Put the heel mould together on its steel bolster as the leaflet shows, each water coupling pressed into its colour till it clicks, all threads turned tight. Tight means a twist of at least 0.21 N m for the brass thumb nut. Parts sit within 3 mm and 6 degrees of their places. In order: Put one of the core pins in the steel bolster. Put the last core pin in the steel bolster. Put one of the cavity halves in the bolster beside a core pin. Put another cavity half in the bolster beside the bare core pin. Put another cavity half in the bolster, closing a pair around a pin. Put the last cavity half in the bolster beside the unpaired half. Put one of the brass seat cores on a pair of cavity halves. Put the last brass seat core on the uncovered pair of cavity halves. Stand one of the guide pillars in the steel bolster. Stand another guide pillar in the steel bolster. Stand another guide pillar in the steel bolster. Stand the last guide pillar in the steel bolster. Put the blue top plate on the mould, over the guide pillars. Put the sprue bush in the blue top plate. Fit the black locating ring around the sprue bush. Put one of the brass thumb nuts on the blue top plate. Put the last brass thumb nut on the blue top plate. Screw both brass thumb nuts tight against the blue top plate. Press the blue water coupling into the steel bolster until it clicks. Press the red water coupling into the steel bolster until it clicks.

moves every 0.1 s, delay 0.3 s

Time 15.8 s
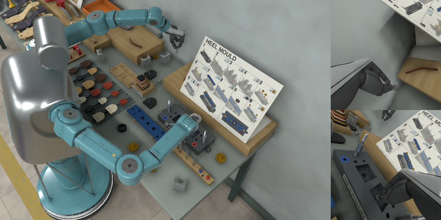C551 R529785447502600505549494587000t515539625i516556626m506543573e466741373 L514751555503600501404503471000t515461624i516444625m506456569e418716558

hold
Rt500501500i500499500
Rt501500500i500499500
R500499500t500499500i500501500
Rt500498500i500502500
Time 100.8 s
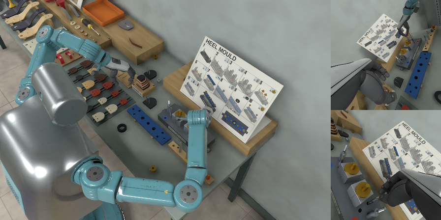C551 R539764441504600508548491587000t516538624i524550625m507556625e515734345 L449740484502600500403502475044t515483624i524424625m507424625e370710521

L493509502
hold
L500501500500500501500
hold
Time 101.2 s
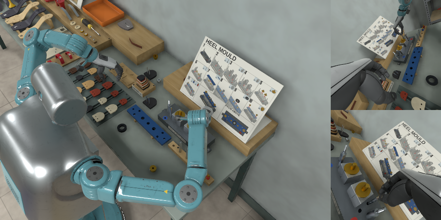C551 R539764441504600508548491587000t516538624i524550625m507556625e515733345 L437741487501600500402501481044t515483624i524424625m507424625e354714522

hold
hold
hold
R499501501
R498502502500500499500
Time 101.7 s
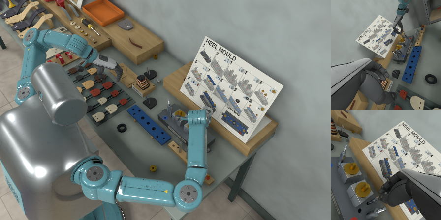C551 R539764441504600508548491587000t516538624i524550625m507556625e515733345 L437741487500600500402500481044t515483624i524424625m507424625e354714522

hold
hold
hold
hold
hold
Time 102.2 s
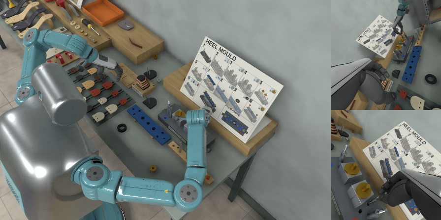C551 R539765441505600508548491587000t516538624i524550625m507556625e515734345 L437741487500600500402500481044t515483624i524424625m507424625e354714522

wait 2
R500501499
R500502499
R500503500
R500504500
R500504500
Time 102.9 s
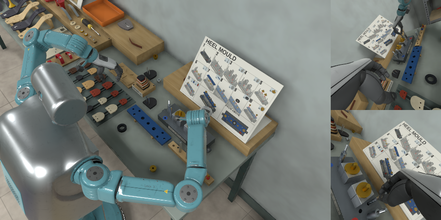C551 R539765441505600508548491587000t516538624i524550625m507556625e515734345 L437741487500600500402500481044t515483624i524424625m507424625e354714522

R500504500
R500503500
hold
hold
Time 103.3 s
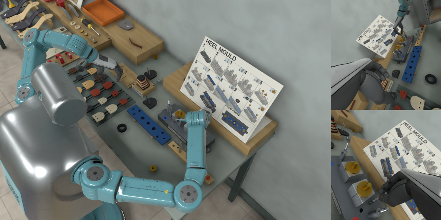C551 R539766441505600508548491587000t516538624i524550625m507556625e515734345 L437741487500600500402500481044t515483624i524424625m507424625e354714522

hold
R500503500
R500506500
R500509500
R500510500
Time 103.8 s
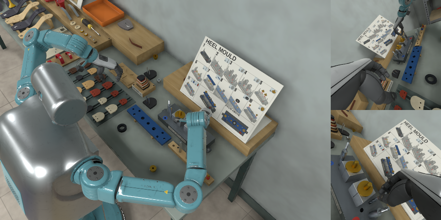C551 R539767441505600508548491587000t516538624i524550625m507556625e515735345 L437741487500600500402500481044t515483624i524424625m507424625e354714522

R500509500
R500507500
hold
hold
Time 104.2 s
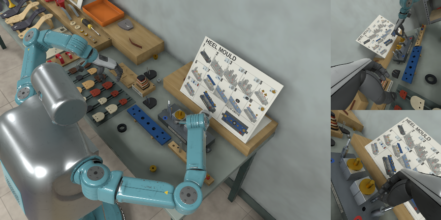C551 R539771441505600508548491587000t516538624i524550625m507556625e515736344 L437741487500600500402500481044t515483624i524424625m507424625e354714522

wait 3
Rt500503499i500499500m500497499
R500499500t501500500i500499500m500499500
Rt500499500i500501500m500501500
Rt500498500i500502500m500502500
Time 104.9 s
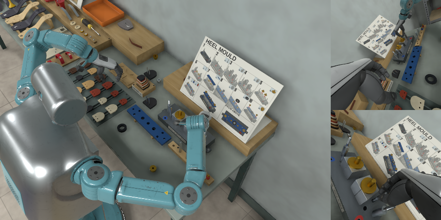C551 R539772441505600508548491587000t516538624i524550625m507556625e515737344 L437741487500600500402500481044t515483624i524424625m507424625e354714522

Rt500498500i500503500m500503500
Rt500497500i500504500m500503500
R500498500t500492500i500513500m500508499
R500496500t499490500i500515500m500509499
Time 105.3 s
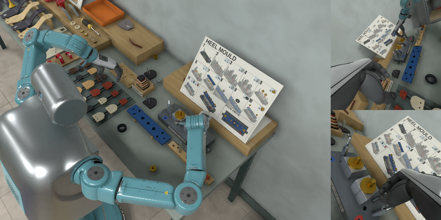C551 R539772441505600508548491587004t516536624i524551625m507558626e515737344 L437741487500600500402500481044t515483624i524424625m507424625e354714522

R500491501e501493501
R500485500
R497480497500498500500
R492478493500494500500
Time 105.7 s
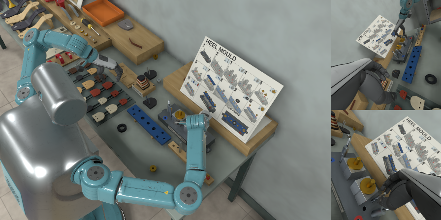C551 R539771441505600508548491587022t515528625i524564625m507566625e515736344 L437741487500600500402500481044t515483624i524424625m507424625e354714522

R482482485500485500500
R472488477500476501500
R467494472499472501500
R466497471499471501500
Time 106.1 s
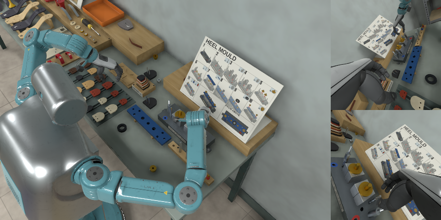C551 R536763439505600509543490590028t515525624i524568625m507568625e515733343 L437741487500600500402500481044t515483624i524424625m507424625e354714522

R466502473500471501500
R469507475500474501500
R479511483500482500500
R489513491499491500500
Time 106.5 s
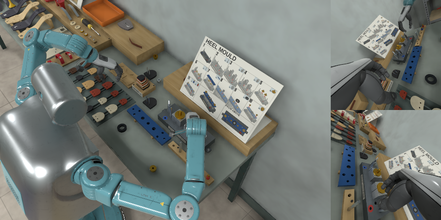C551 R522760428501600509504491600028t515525624i524568625m507568625e512732332 L437741487500600500402500481044t515483624i524424625m507424625e354715522

R496510497499496501500
hold
hold
hold
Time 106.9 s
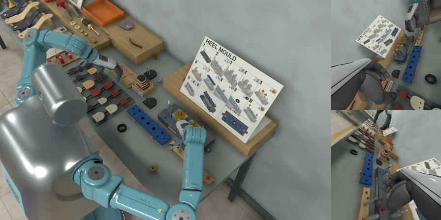C551 R514764422499600509482491598028t515525624i524568625m507568625e510734326 L437741487500600500402500481044t515483624i524424625m507424625e354715522

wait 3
R499505500t500506500i500497501m499496501
R499510500e499499498
R500513500t500506500i500496500m500495500
R500512500t500505500i500494500m500494500
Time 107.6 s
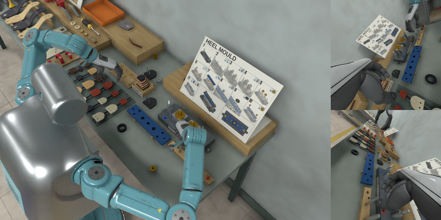C551 R514765422498600509482491598028t515525624i524568625m507568625e510734326 L437741487500600500402500481044t515483624i524424625m507424625e354714522

R500512500t500505500i500494500m500494500 L500500500
R500511500t500505500i500494500m500494500
R500508500t500505500i500493500m500494500
R500506500t500505500i500494500m500494500
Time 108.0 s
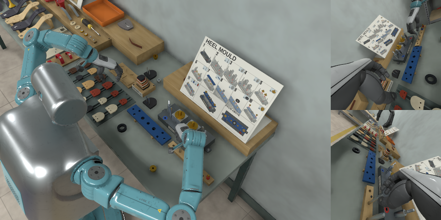C551 R514770422498600508481491598015t515532625i524562626m506562626e509735325 L437741487500600500402500481044t515483624i524424625m507424625e354714522

Rt500505500i500493500m500494500
Rt500502499i499498499m500499499
Rt501506498i499497498m500498498
Rt501507497i498497498
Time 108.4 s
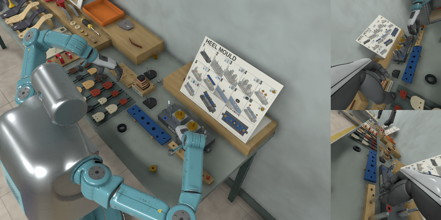C551 R514773422498600509481491598003t515537625i524555626m506555626e509736325 L437741487500600500402500481044t515483624i524424625m507424625e354714522

hold
Ri499495499m500497499
Ri499494498
hold
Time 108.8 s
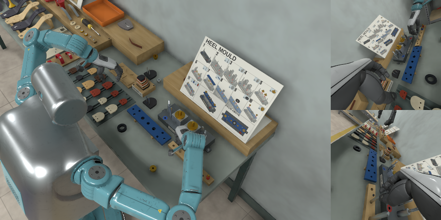C551 R514774422498600508481491598001t515539624i524555626m506554625e509736325 L437741487500600500402500481044t515483624i524424625m507424625e354714522

R500498500
R500492500
R500484500
R503476503
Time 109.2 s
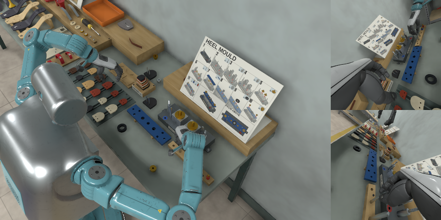C551 R514773422498600508481491598001t515538624i524554626m507554625e509736325 L437741487500600500402500481044t515483624i524424625m507424625e354714522

R508470506500498500500
R517466513500495500500
R526464519500493500500
R533468524500491500500e512489543
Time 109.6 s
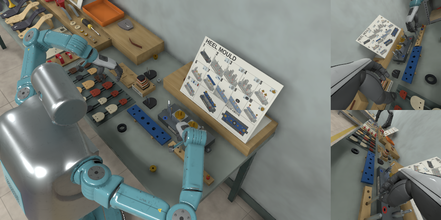C551 R515766423498600509481491598001t515538624i524554626m507554625e510734326 L437741487500600500402500481044t515483624i524424625m507424625e354714522

R535478525500491500500
R527504520500493500500
R518529513500496499500
R510536506500498499500
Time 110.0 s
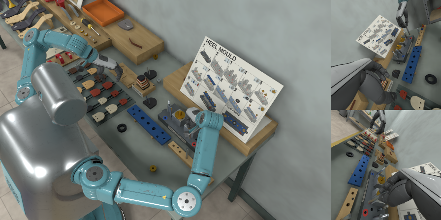C551 R527752431497600509470491595001t515538624i524554626m507554625e514731340 L437741487500600500402500481044t515483624i524424625m507424625e354714522

R503527502
R500514500
hold
hold
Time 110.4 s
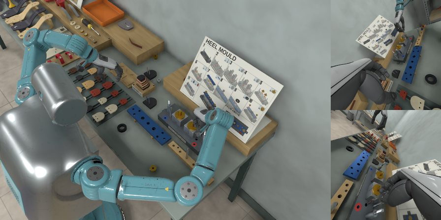C551 R534762436497600508465491593001t515538624i524554626m507554625e516734349 L437741487500600500402500481044t515483624i524424625m507424625e354714522

hold
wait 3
R500501500504500500500
R501503499507500500500
hold
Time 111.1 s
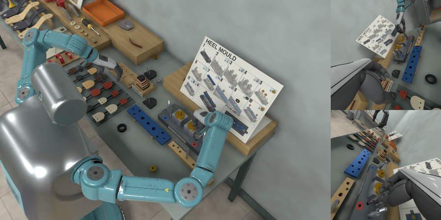C551 R534764435497600508465491593001t515538624i524554626m507554625e516735349 L437741487500600500402500481044t515483624i524424625m507424625e354714522

hold
hold
hold
hold
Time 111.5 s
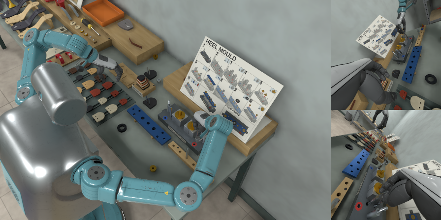C551 R534765435497599514465486593001t515538624i524554626m507554625e515737346 L437741487500600500402500481044t515483624i524424625m507424625e354714522

hold
hold
R500500500498500500500
R500500500496500500500
R500500500496500500500
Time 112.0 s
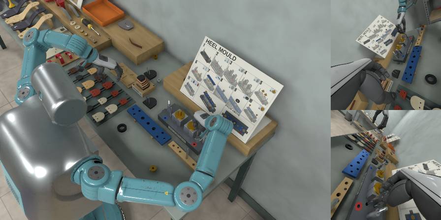C551 R534765435497599514465486593001t515538624i524554626m507554625e515737346 L437741487500600500402500481044t515483624i524424625m507424625e354714522

R500501500
R500503499
R500504500
R500505500
